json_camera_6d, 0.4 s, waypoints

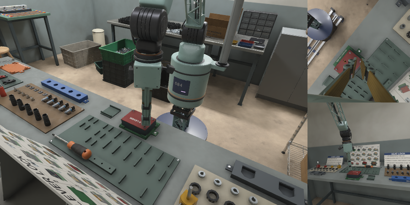R -29 59 717, -5 83 56, 0 56 -83, 17. Base. Camera 1386, 5 -83 -56
{"arm": {"position": [-0.029, 0.059, 0.717], "rotation": [0.999, 0.038, 0.028, 0.002, 0.563, -0.826], "gripper": 0.017}, "base": [0.000, 0.000, 0.000]}

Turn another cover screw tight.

{"arm": {"position": [-0.032, 0.063, 0.712], "rotation": [0.808, -0.296, 0.510, 0.588, 0.474, -0.656], "gripper": 0.017}, "base": [0.000, 0.000, 0.000]}
